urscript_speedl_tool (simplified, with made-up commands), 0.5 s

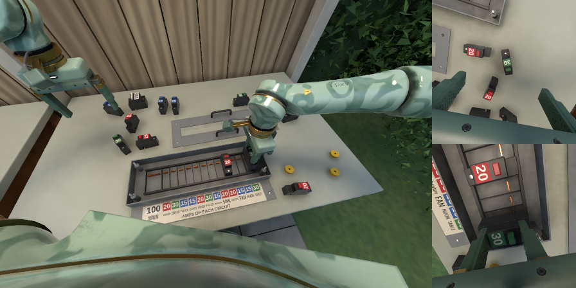R 116 414 239, 1 100 -2, -20 2 98, 43. L -349 280 305, 0 100 -1, -96 -1 -26, 110. Base. Head 9 56. Camera 492, 0 83 55, 100 0 0

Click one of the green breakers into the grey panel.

right: speedl(in_tool([0.000, -0.001, 0.058, 0.00, 0.00, 0.00]), a=5)
right: rq_move(183)
left: speedl(in_tool([0.000, 0.000, 0.000, 0.00, 0.00, 0.00]), a=5)
left: rq_move(0)
set_base([0.000, 0.000, 0.000])
set_head([0.00, 0.00])
